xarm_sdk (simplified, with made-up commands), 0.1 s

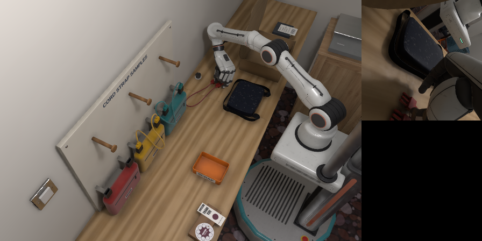R 641 -130 36, 8 34 -94, -98 22 0, 21, tips 22 37 177, 22 96 178, 9 61 105, -14 57 94, -31 55 85. Camera 114 1022 1368, 34 -48 -81, -82 -57 0
arm.set_servo_cartesian([641.4, -130.3, 35.7, -179.8, 20.4, -102.5])
arm.set_gripper_position(129)
arm.move_thumb(21.7, 37.0, 176.7)
arm.move_index(21.5, 96.5, 178.0)
arm.move_middle(9.3, 61.5, 105.2)
arm.move_ring(-13.8, 57.1, 93.7)
arm.move_little(-30.6, 55.4, 84.8)

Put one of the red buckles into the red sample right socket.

arm.set_servo_cartesian([643.7, -130.8, 27.8, -179.7, 20.2, -102.5])
arm.set_gripper_position(128)
arm.move_thumb(21.7, 36.6, 176.8)
arm.move_index(21.3, 96.0, 178.0)
arm.move_middle(9.2, 61.4, 105.1)
arm.move_ring(-13.9, 57.1, 93.3)
arm.move_little(-30.2, 55.4, 84.3)
